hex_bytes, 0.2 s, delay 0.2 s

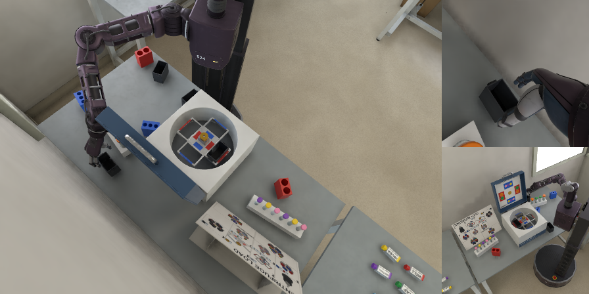R -381 1088 394, 8 100 -3, -42 0 -91, 74, tips 13 -4 105, 20 82 105, 5 83 105, -9 33 56, -18 33 50. Base. Camera 1932, 9 92 38, 100 -10 0

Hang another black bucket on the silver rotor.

82D8208207DD81194F140800800800800800800800800800800800800800800800800800800
